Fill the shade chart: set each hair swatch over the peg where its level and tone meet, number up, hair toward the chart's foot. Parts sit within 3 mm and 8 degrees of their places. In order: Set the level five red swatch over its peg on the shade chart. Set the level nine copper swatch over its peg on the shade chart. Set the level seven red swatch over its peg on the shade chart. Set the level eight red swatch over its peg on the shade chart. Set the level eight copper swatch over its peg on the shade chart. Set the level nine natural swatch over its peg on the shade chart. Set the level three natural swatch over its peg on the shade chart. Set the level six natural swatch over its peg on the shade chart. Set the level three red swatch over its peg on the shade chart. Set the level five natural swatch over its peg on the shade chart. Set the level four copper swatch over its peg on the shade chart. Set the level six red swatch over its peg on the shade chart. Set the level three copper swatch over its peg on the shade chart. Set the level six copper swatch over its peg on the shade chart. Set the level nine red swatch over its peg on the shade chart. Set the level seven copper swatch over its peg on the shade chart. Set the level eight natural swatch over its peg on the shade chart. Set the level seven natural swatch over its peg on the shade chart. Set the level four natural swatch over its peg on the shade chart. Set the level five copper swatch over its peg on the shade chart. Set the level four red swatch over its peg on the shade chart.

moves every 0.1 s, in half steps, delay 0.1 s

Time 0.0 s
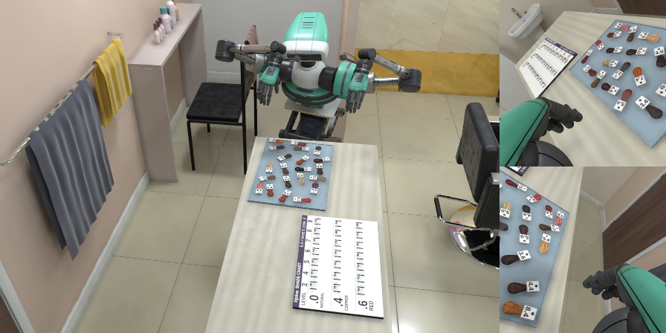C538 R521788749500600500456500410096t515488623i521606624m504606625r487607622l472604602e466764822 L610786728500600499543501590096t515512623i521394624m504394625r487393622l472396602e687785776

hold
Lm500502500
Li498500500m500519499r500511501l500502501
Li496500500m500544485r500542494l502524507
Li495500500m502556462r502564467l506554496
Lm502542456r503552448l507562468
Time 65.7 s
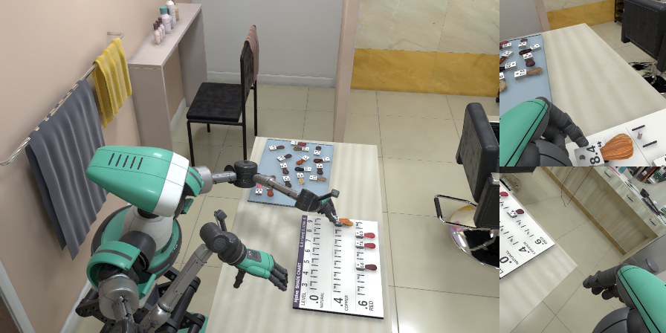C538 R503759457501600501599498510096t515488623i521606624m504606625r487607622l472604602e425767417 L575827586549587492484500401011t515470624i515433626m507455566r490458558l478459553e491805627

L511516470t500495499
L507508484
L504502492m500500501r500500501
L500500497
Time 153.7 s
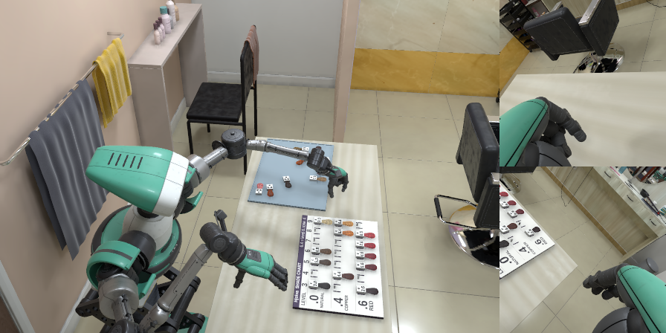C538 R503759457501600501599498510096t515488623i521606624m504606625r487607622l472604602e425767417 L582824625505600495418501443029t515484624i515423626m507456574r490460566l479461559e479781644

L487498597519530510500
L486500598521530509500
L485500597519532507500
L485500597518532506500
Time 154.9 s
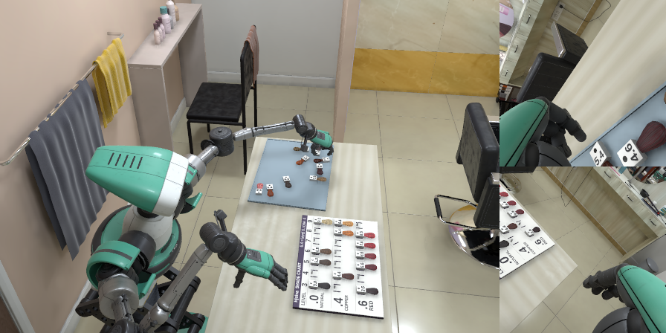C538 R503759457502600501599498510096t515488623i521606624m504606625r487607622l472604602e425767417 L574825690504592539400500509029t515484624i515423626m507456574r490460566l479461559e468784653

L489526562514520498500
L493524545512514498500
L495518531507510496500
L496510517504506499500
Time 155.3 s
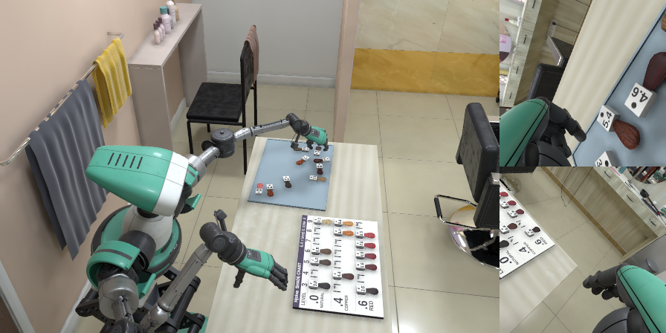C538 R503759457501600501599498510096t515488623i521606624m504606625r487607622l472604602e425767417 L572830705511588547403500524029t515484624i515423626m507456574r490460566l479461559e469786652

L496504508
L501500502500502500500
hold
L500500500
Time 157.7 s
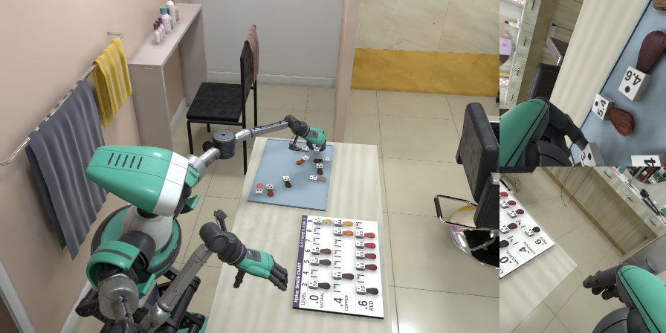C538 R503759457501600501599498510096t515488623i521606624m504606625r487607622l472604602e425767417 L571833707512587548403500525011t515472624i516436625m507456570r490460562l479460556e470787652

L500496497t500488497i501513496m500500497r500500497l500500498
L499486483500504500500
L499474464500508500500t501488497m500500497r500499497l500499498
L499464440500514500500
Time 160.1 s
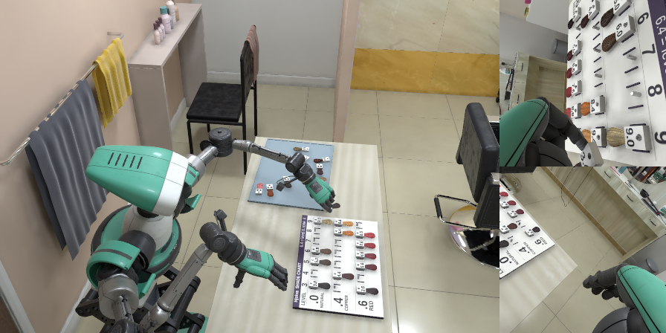C538 R503759457501600501599498510096t515488623i521606624m504606625r487607622l472604602e425767417 L569824597545586523455500589012t515472624i515436625m507455563r490457556l478458551e467785653

L500498398498524501500
L499500399500524500500
L497500400500522500500
L499498399499522498500t500488497i502513496
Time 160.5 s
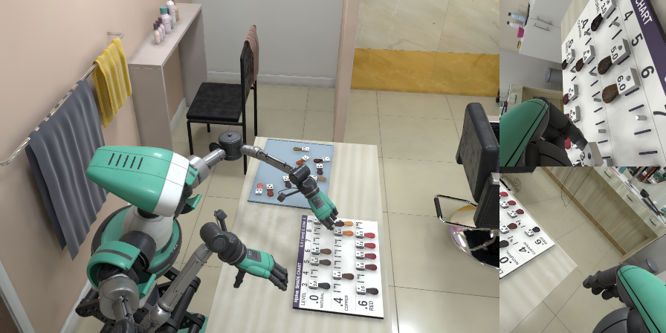C538 R503759457501600501599498510096t515488623i521606624m504606625r487607622l472604602e425767417 L569825574548587515471499596012t515472624i515436625m507455563r490457556l478458551e477785647

L499498399499524498500
L499500399500524500500e547496450
L497500398500522500500e546494446
L499498399499522498500e545498441
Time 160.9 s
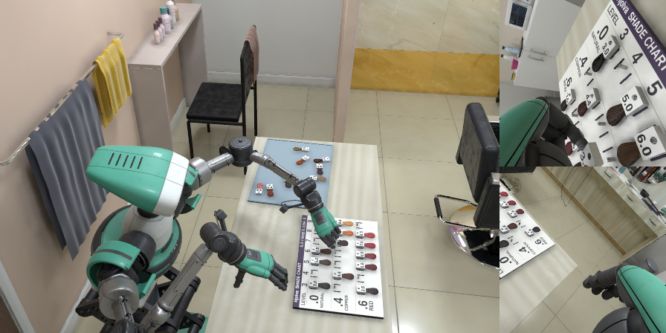C538 R503759457501600501599498510096t515488623i521606624m504606625r487607622l472604602e425767417 L568824551549587507488499599012t515472624i515436625m507455563r490457556l478458551e487785637

L499502399497522500500e542504438
L500502403497522500500e540504435
L499508409500520500500
L500514422500518500500
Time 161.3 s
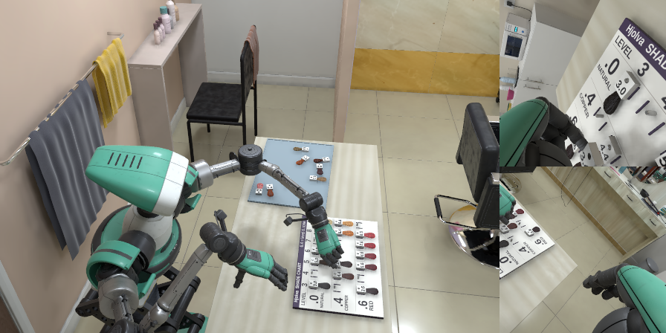C538 R503759457501600501599498510096t515488623i521606624m504606625r487607622l472604602e425767417 L568825529549587498505500600012t515472624i515436625m507455563r490457556l478458551e496785623

L498518436499516498500
L498518454499510498500
L500512469499506498500
L501508483499504498500
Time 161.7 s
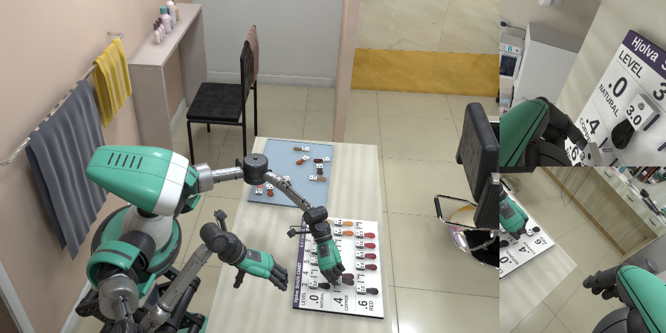C538 R503759457501600501599498510096t515488623i521606624m504606625r487607622l472604602e425767417 L568829516549587493514500599012t515472624i515436625m507455563r490457556l478458551e501787612

L499504493
L499500498
hold
hold
L501504502500494497500
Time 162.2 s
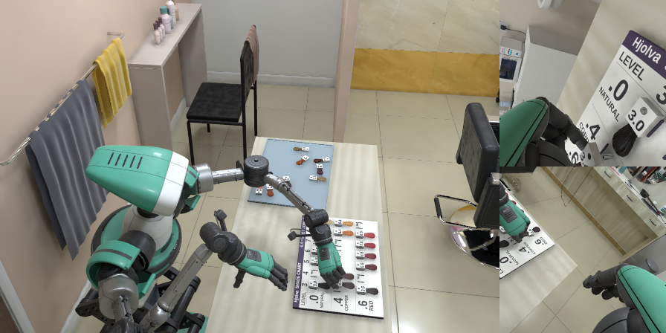C538 R503759457501600501599498510096t515488623i521606624m504606625r487607622l472604602e425767417 L567830515549587492516500599012t515472624i515436625m507455563r490457556l478458551e502788610

L501510504499490493500
L500512503499494493500
L498514501
L499518498e502500499
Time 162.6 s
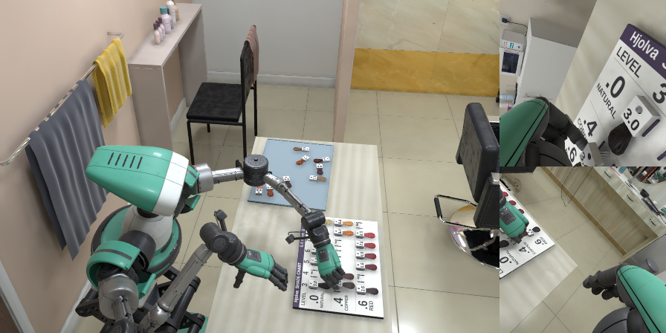C538 R503759457501600501599498510096t515488623i521606624m504606625r487607622l472604602e425767417 L568832515553585494511500599012t515472624i515436625m507455563r490457556l478458551e501788611

L499518498
L500512497
hold
L500502503
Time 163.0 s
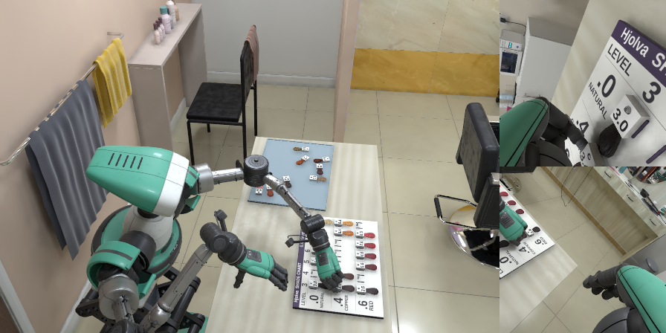C538 R503759457501600501599498510096t515488623i521606624m504606625r487607622l472604602e425767417 L568835515553584494511500599012t515472624i515437625m507455563r490457556l478458551e501789611

L500504506
hold
hold
hold
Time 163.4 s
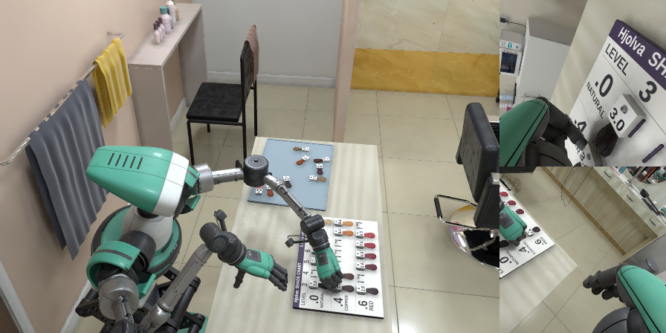C538 R503759456501600501599498510096t515488623i521606624m504606625r487607622l472604602e425767417 L568836515553585494512500599012t515472624i515436625m507455563r490457556l478458551e501789611

Lt500494498i501506498
L500500500t500501500i500501500
Li500499500
Lt500502500i500499500
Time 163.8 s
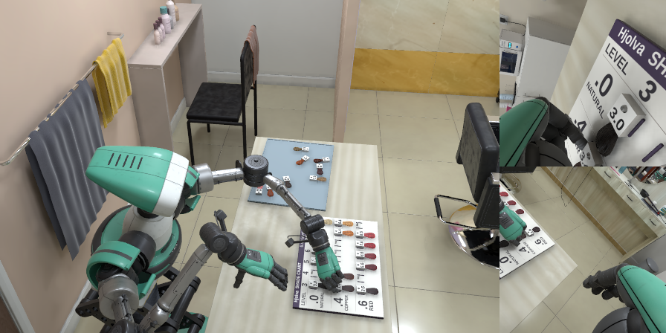C538 R503759457501600501599498510096t515488623i521606624m504606625r487607622l472604602e425767417 L568836515553585494511500599013t515472624i515435625m507455563r490457556l478458551e501789611

Lt500502500i500498500
Lt500503500i500498500
Lt500508500i500491500m500501504r500502504l501502502
L500496500t500509500i500487500m500501506r500501504l500501503
L500480500i500486499r500502507l501502506
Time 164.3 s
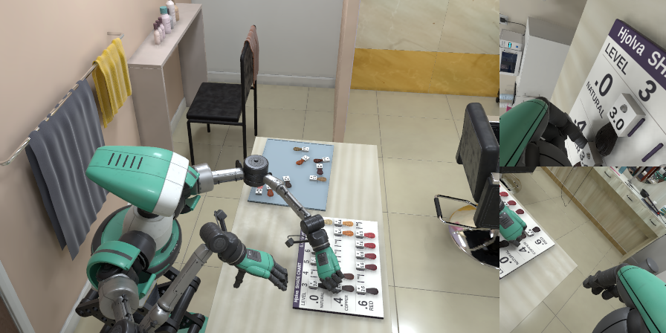C538 R503759457501600501599498510096t515488623i521606624m504606625r487607622l472604602e425767417 L568836515553585494511500599019t515477624i515432625m507455563r490457556l478458551e501789611

L498464501500498500500i500494500m499500506l500501504
L491464518500492503500i500501500m499500506r500500504
L484468537501486507500r500500502l500500502
L477468556501478510500r500500502
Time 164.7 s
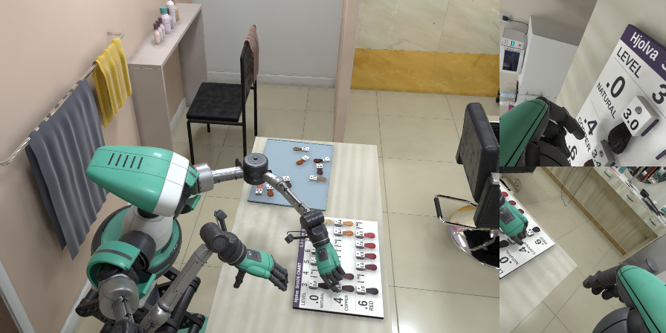C538 R503759456501600501599498510096t515488623i521606624m504606625r487607622l472604602e425767417 L567830517553585495509500600031t514484624i515420625m506456572r490459563l478460557e501787613

L471470571500472513500
L467480582499468514500r500500502l501500501e464480566
L464490588499466514500r500501501e460482565
L464496588497466515500l501500501
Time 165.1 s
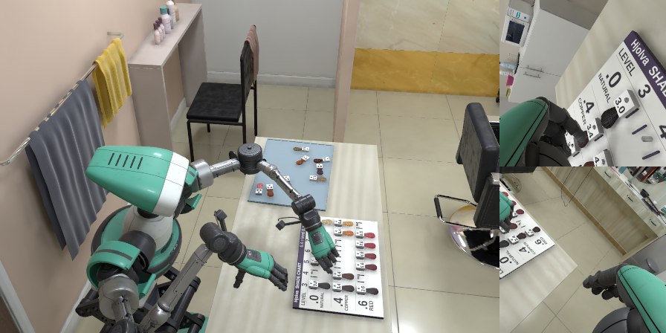C538 R503759457501600501599498510096t515488623i521606624m504606625r487607622l472604602e425767417 L561825532545589504489500599030t514484624i515422625m506456574r490459565l478460558e495783625

L464498588497466515500
L464500591497464515500
L465500589494464515500
L465500589494466515500
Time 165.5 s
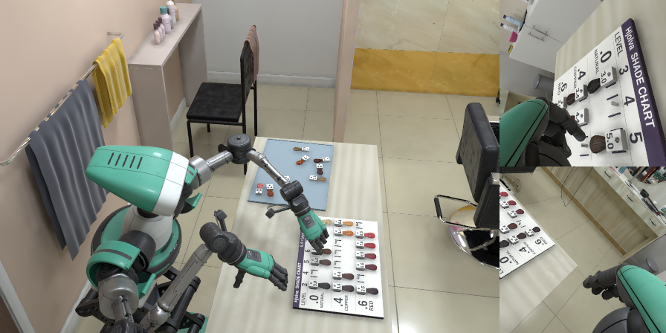C538 R503759457501600501599498510096t515488623i521606624m504606625r487607622l472604602e425767417 L553824552533593512464501593030t514484624i515422625m506456574r490460566l479460559e485782639

L464498591494466515500
L465498592493466514500
L465500592492466512500
L464500591490466513500
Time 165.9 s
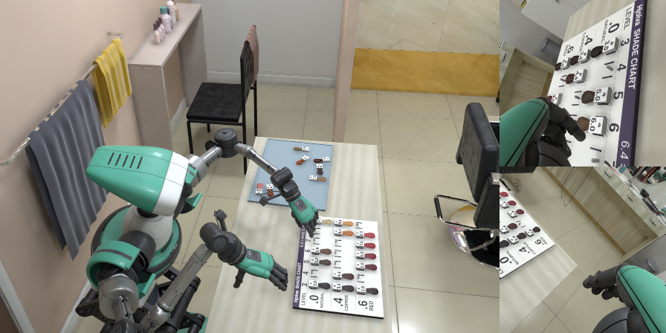C538 R503759457501600501599498510096t515488623i521606624m504606625r487607622l472604602e425767417 L546824572520597514441501581030t514484624i515422625m506456574r490460566l479460559e471784651

L464500591490464513500
L465498592491464511500
L464498591489466509500
L464500591489466509500e417516520
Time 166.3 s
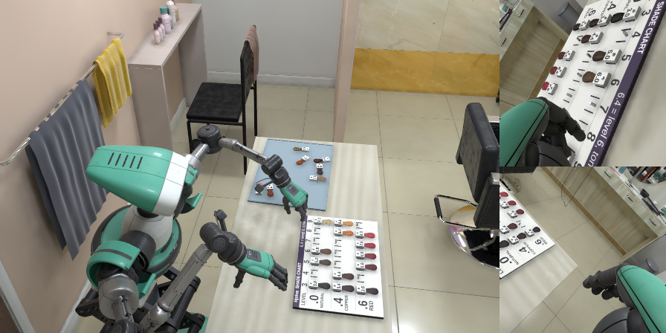C538 R503759457501600501599498510096t515488623i521606624m504606625r487607622l472604602e425767417 L538824592509599510422501562030t514484624i515422625m506456574r490460566l479460559e453785659

L465500592489466509500
L465498592488466507500
L462498592487466506500
L462498592487466506500
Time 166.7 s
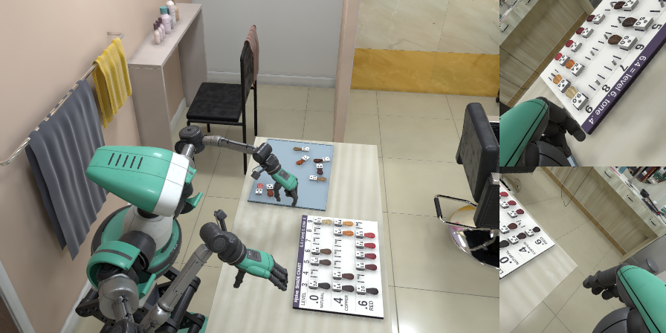C538 R503759457501600501599498510096t515488623i521606624m504606625r487607622l472604602e425767417 L530824612501600502408500540030t514484624i515422625m506456574r490460566l479460559e435788663

L464500591487466506500e431516493
L465506589487468503500e433520489
L466512584488470502500e439514486
L470520573488474502500e452512486
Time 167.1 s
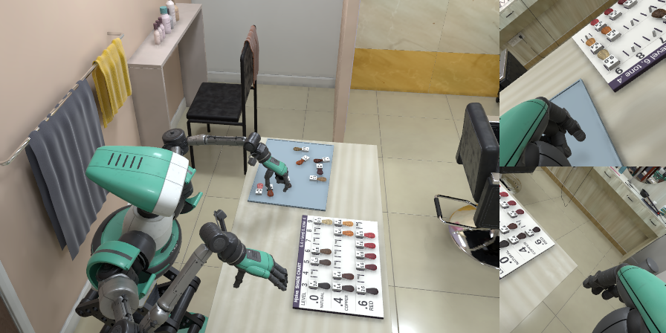C538 R503759457501600501599498510096t515488623i521606624m504606625r487607622l472604602e425767417 L522825631499600491401500516030t514484624i515422625m506456574r490460566l479460559e418791661

L475526560491478502500
L482524544494482500500
L489516530497488500500
L493510516498494501500
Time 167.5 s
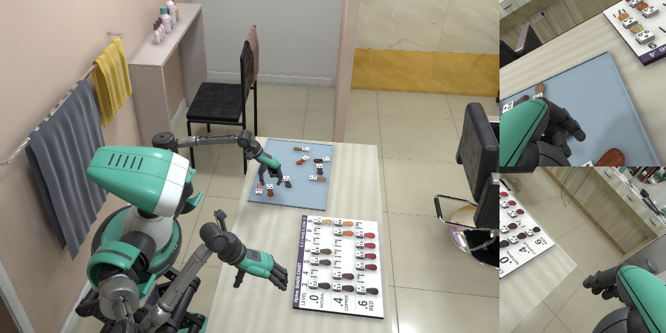C538 R503759457501600501599498510096t515488623i521606624m504606625r487607622l472604602e425767417 L517830644501599484400500498030t514484624i515422625m506456574r490460566l479460559e409793659

L496506508
L500502503500498500500
hold
hold
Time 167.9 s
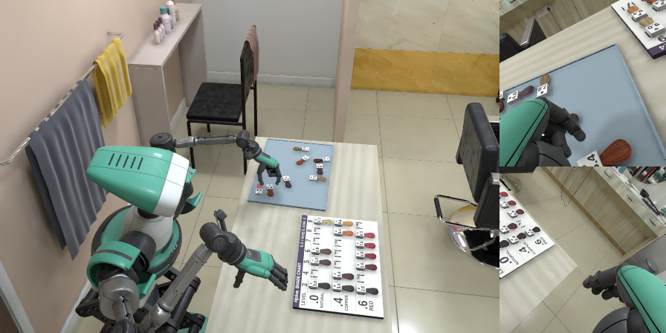C538 R503759457501600501599498510096t515488623i521606624m504606625r487607622l472604602e425767417 L516831647501599483400500495030t514484624i515422625m506456574r490460566l479460559e407793658

L502504499t500497500i500503500
L502512499500498500500t500495500i500505500
L502518499i500505500
L500522500t500496500i500505500
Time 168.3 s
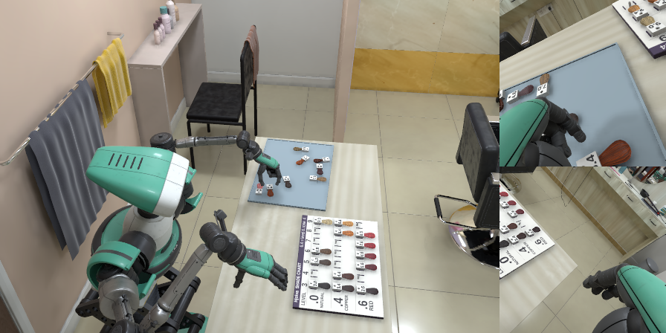C538 R503759457501600501599498510096t515488623i521606624m504606625r487607622l472604602e425767417 L516832647501599483400500494027t515482624i515424625m506456574r490460566l479460559e408793658

L500522500
L500516500t501493499i501507499m500500498r500499498l500500499
L500508500t501500500i500501500m500500501r500499500l500501500
Lt500496499i500505499m500501500r500500499
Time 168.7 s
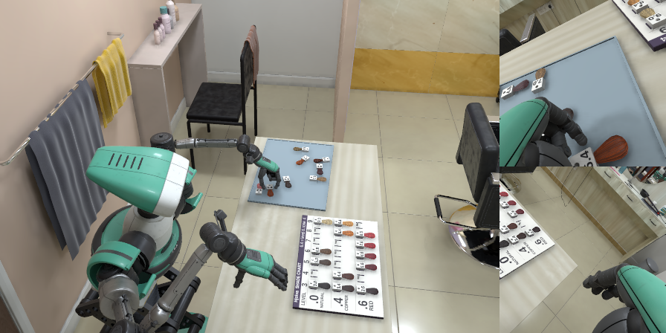C538 R503759457501600501599498510096t515488623i521606624m504606625r487607622l472604602e425767417 L516837647501599483400500494020t515477624i515430625m506456573r490460566l479460559e407793658

Lt500502500i499498500m500500502r500500501
hold
Lt500500501i500501501
Lt500497501
Lt500496500i500504500
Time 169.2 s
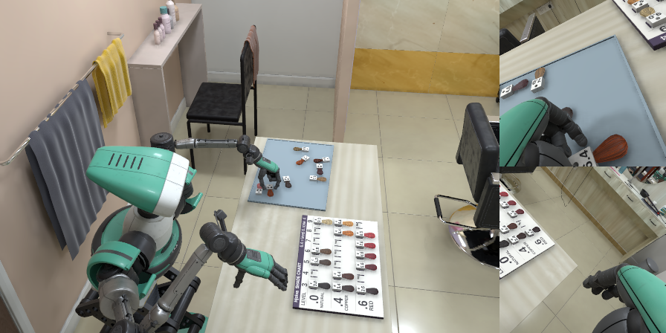C538 R503759457501600501599498510096t515488623i521606624m504606625r487607622l472604602e425767417 L516837647501599483400500494019t515477624i515430625m506456574r490460566l479461559e407793658

Lt500495500i500506500
Lt500495500i500506500
Li500503500
Lt500496499i500505498m500500499
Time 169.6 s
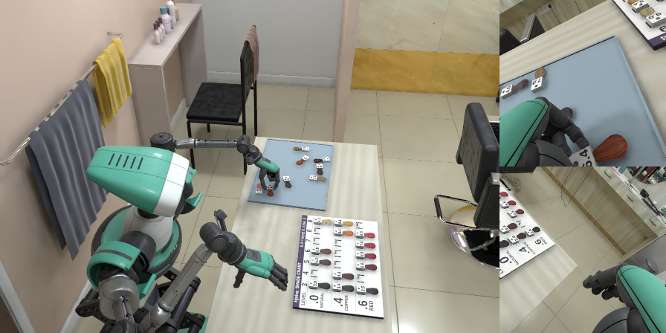C538 R503759457501600501599498510096t515488623i521606624m504606625r487607622l472604602e425767417 L516837647501599483400500494013t515473625i515434626m506456574r490460566l479461559e407793658

Lt500491497i501509497m500500497r500500498l500499498
L500496500t501487496i502513496r500500497l501500497
L500482500m500500497l501499497
L500466497t501487496i502513496m500500497r500500497l501499497e504502502
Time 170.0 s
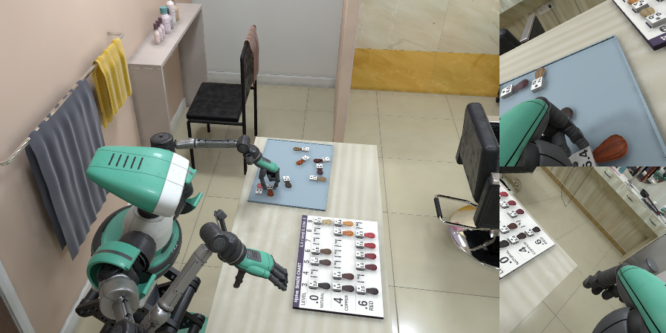C538 R503759457501600501599498510096t515488623i521606624m504606625r487607622l472604602e425767417 L516837647501599483400500494011t515472624i515436625m506456572r490460564l479461558e407793658

L508462485500494500500m500500497r500500497e511502504
L520466470500488500500m500500497l500500498
L531468453500480500500t501487497m500500497r500500497l500500498
L544464437500474500500
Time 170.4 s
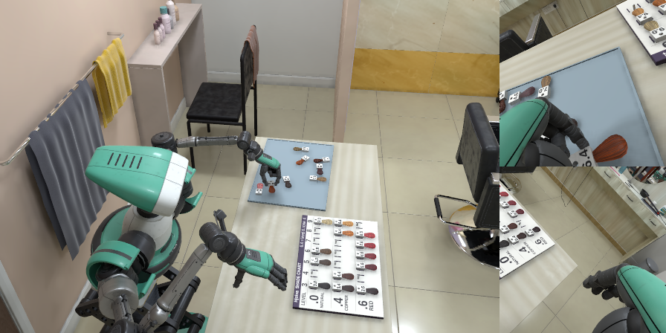C538 R503760457501600501599499510096t515488623i521606624m504606625r487607622l472604602e425767417 L518830644502599483401500489011t515471624i515436625m506456569r490460561l479460555e410792659

L548476426500470500500m500500497r500499497l500499498
L552488419500466500500
L555496417500464500500m500500497r500499498l500499498
L557498415500464500500
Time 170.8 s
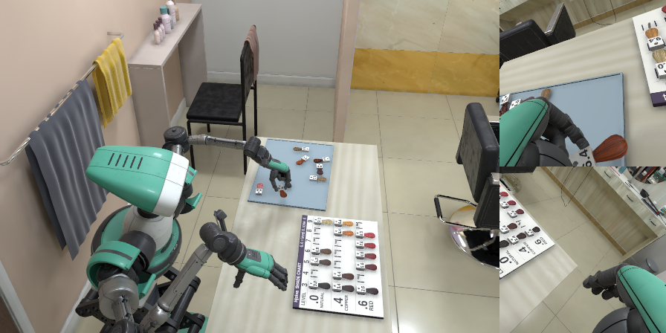C538 R503759457502600501599498510096t515488623i521606624m504606625r487607622l472604602e425767417 L528824628505599484405500468011t515472624i515436625m506456565r490459558l478459552e425788662

L555500417500464500500
L555500417502464499500m500499499r500499499
L555500417502464499500
L554500415500464500500
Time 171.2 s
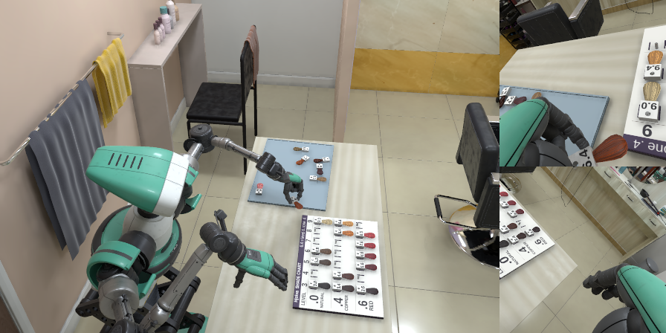C538 R503759457501600501599498510096t515488623i521606624m504606625r487607622l472604602e425767417 L541824610510599486417500444011t515472624i515436625m506456563r490459557l478459551e452785660

L556500414500464500500e625488434
L556498414500464500500
L555496417502464499500
L554502415502464499500
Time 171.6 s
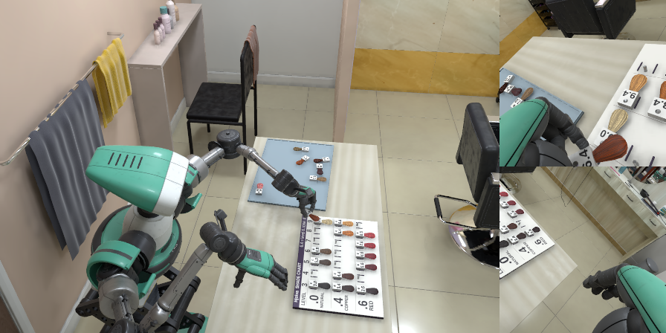C538 R503759457502600501599498510096t515488623i521606624m504606625r487607622l472604602e425766417 L553824591513598489436500423011t515471624i515436625m506455563r490458556l478459551e479783645

L556500414502466499500
L556500414500466500500e571494388
L552504419500466500500e560494382
L549508425502468499500e544500385
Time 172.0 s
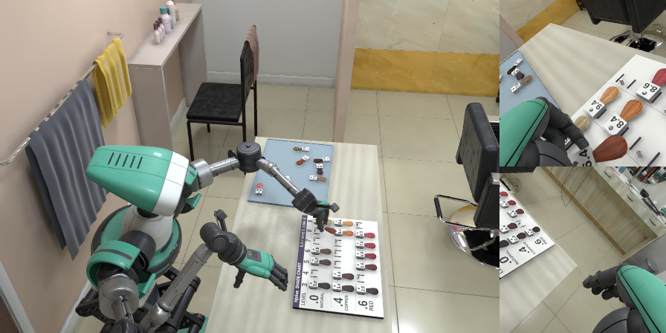C538 R503759457501600501599498510096t515488623i521606624m504606625r487607622l472604602e425767417 L565824572515599493458500409011t515472624i515436625m506455563r490458556l478459551e497783622

L544516434500474497500e532506395
L536520446500478497500
L525518461499484498500
L518512475499490498500
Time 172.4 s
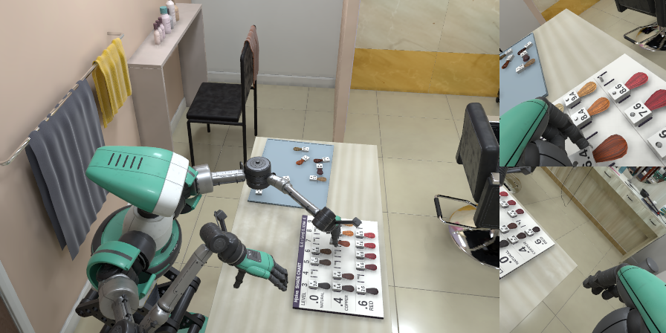C538 R503760456501600501599499510096t515488623i521606624m504606625r487607622l472604602e425767417 L574828558516599497479500402011t515472624i515436625m506455563r490458556l478459551e504783598

L511508485
L505504493502498499500
hold
L500500500499500498500
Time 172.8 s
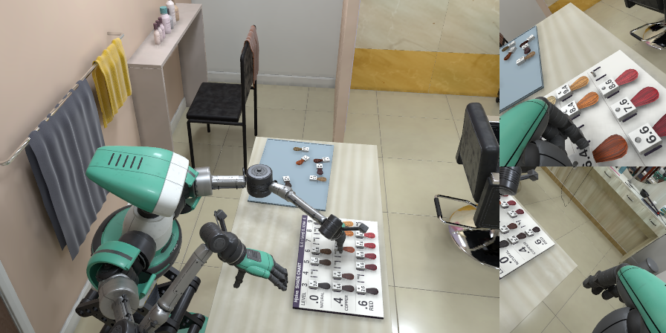C538 R503759457501600501599498510096t515488623i521606624m504606625r487607622l472604602e425767417 L577830554517599498484500401011t515472624i515436625m506455563r490458556l478459551e505784590

hold
hold
L497504500499496498500
L496510498499492498500
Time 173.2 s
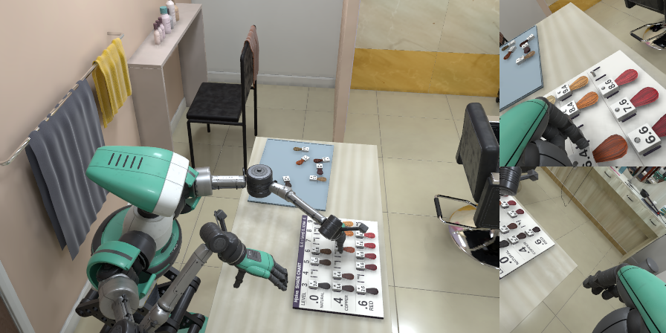C538 R503759457501600501599498510096t515488623i521606624m504606625r487607622l472604602e425767417 L577830554517598497484500401011t515472624i515436625m506455563r490458556l478459551e505784591

L497512500
L500512500
L500516500
L499518498
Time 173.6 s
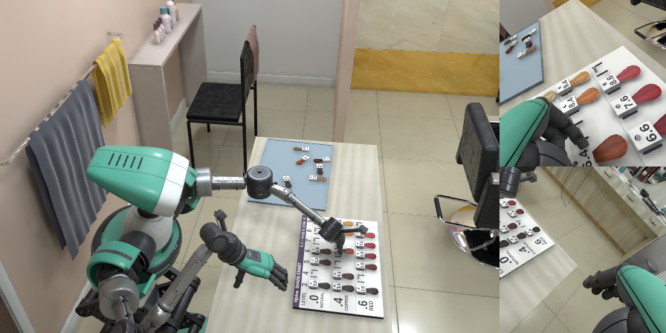C538 R503759457501600501599498510096t515488623i521606624m504606625r487607622l472604602e425767417 L576832554518598497487499401011t515472624i515436625m506455563r490458556l478459551e505786590

L499514498
hold
L500500503
L500500506
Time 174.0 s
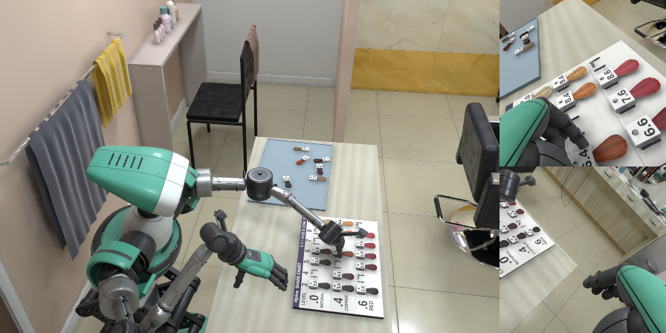C538 R503759457501600501599498510096t515488623i521606624m504606625r487607622l472604602e425767417 L576835553518598497487500401011t515471624i515436625m506455563r490458556l478459551e505787590

L500500506
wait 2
Lt501490498i501509498r500499500
L500500500t500496499i500503499
Lt500501500i500499500r500501500
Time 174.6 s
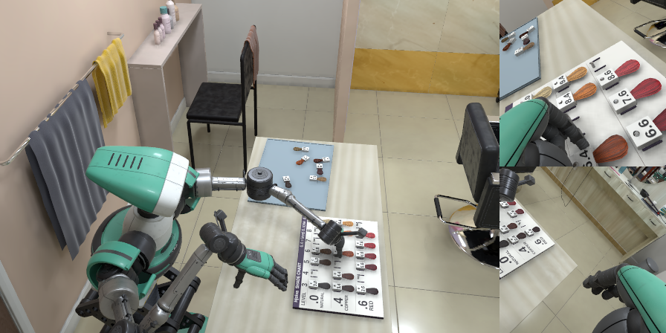C538 R503759456501600501599498510096t515488623i521606624m504606625r487607622l472604602e425767417 L576835554518598497487499401012t515473625i515436625m506455563r490457556l478459551e505787591

Lt500501500i500499500r500501500
Lt500502500i500498500
Lt500502500i500498500
Lt500505500i500494500m500500502r500500501l500501501
L500496500t500510500i500490500m500501505r500502503l501502503
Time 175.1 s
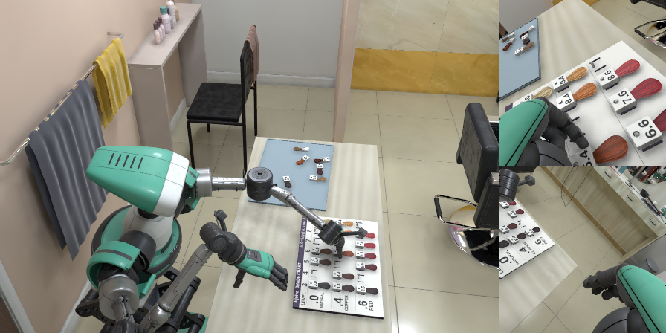C538 R503759457501600501599498510096t515488623i521606624m504606625r487607622l472604602e425767417 L576836554518598497487499401016t515475625i515433625m506455563r490458556l478459551e505787590

L500480500t500508500i500491500m500502507r500501506l501502505
L497464503i500494500m500501508
L486464514498508501500r500500503
L475470529500516506500m500500504r500500502l500500502e492482562
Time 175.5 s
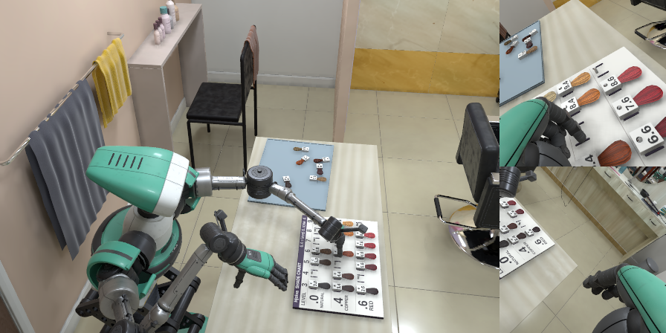C538 R503759456501600501599498510096t515488623i521606624m504606625r487607622l472604602e425767417 L576831554518598497487499401029t515484625i515424625m506457571r491460562l479461556e505786591

L462470548501524507500r500500502e487480584
L451470560502530509500l500500502e477474600
L444480568503534510500r500500502l500500502e465476608
L441492570503536510500r500500502e457484604
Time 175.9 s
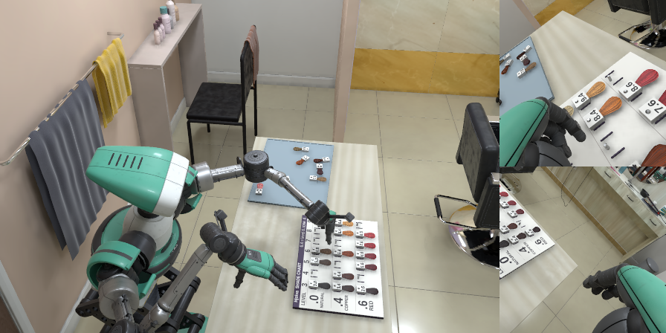C538 R503760457501600501599499510096t515488623i521606624m504606625r487607622l472604602e425767417 L567825565513599495468499405029t515484625i515423625m506457574r491460564l479461558e502781608

L441498570505538512500l500500502e450494599
L441500570506538510500e445498590
L440500569506536510500
L442496567505536509500
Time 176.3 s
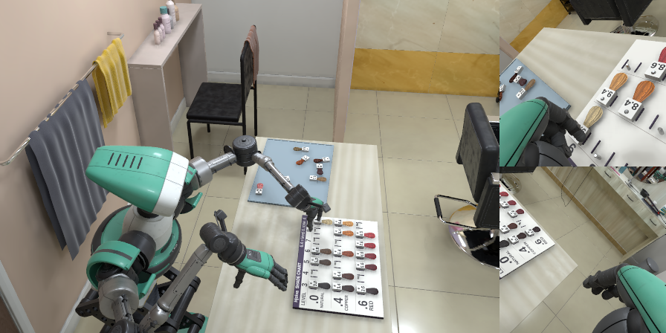C538 R503759457501600501599499510096t515488623i521606624m504606625r487607622l472604602e425767417 L554824581505600497442500418029t515484625i515423625m506457574r491460566l479461560e492780630

L440500569506536508500
L440500569506536508500
L442500567508536509500
L442498567509536508500
